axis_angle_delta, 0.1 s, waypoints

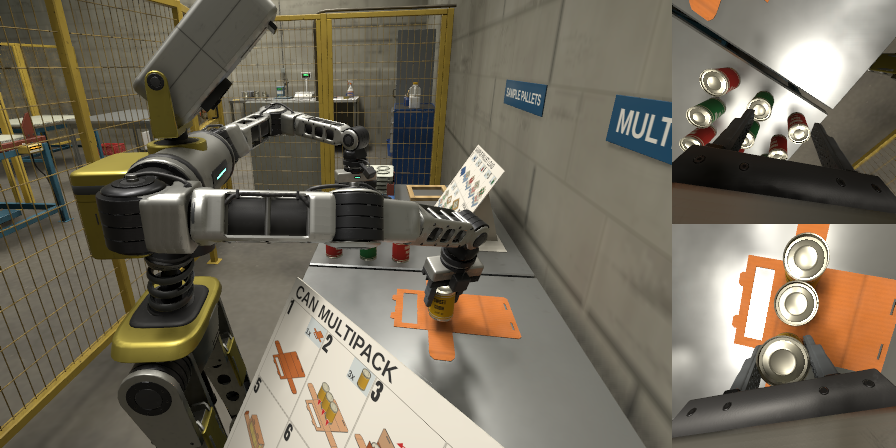R 563 7 73, -7 33 -94, 98 18 -1, 53. L 400 330 172, 0 0 -100, -99 -14 0, 79. Base. Camera 301 -742 563, 4 93 -37, 100 -5 -2

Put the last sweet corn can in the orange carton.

right position: 0.1 0.3 -0.7; rotation: -0.05 -0.07 -1.00 0.8; gripper: 4.3
left position: 0.0 0.0 0.0; rotation: -0.50 0.60 0.62 0.8
